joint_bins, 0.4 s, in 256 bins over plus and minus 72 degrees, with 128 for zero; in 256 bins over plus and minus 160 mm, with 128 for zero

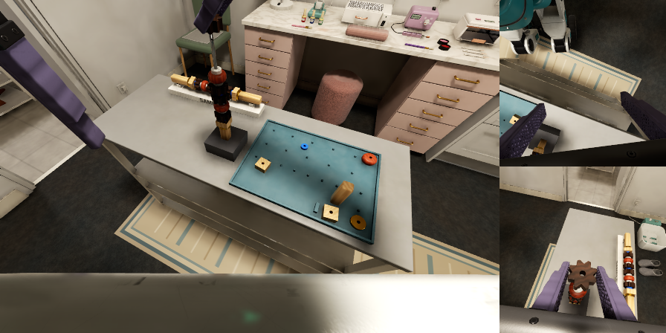R joints 111 14 -87 65 -63 65 -18, 585 81 1124, 23 63 -74, 94 -35 0, 46. L joints 144 63 -105 122 128 -106 66, 300 270 1084, 0 0 -100, -11 99 0, 128. Torso joints 299. Camera 142 0 1257, 57 0 -82, 0 -100 0

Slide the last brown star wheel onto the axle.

127 128 127 130 127 126 128 72 128 128 128 128 128 128 128 255 128
